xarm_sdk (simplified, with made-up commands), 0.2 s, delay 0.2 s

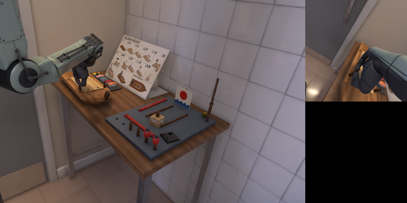R 295 367 928, 0 0 -100, -27 96 0, 0, tips 22 41 128, 24 68 131, 8 54 76, -13 52 67. Base. Camera 230 -644 1372, 38 80 -46, 92 -37 10
arm.set_servo_cartesian([294.7, 367.0, 927.7, -179.8, -0.3, -164.3])
arm.set_gripper_position(3)
arm.move_thumb(22.1, 41.3, 128.2)
arm.move_index(24.4, 67.9, 130.8)
arm.move_middle(8.3, 53.6, 76.1)
arm.move_ring(-13.5, 52.2, 67.4)
base.move(0.0, 0.0, 0.0)

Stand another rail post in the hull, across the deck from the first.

arm.set_servo_cartesian([294.1, 367.1, 925.0, -179.7, -1.5, -164.3])
arm.set_gripper_position(0)
arm.move_thumb(23.1, 45.0, 127.0)
arm.move_index(25.3, 64.1, 129.2)
arm.move_middle(8.3, 53.1, 76.8)
arm.move_ring(-13.5, 52.3, 67.4)
base.move(0.1, 0.0, 0.0)
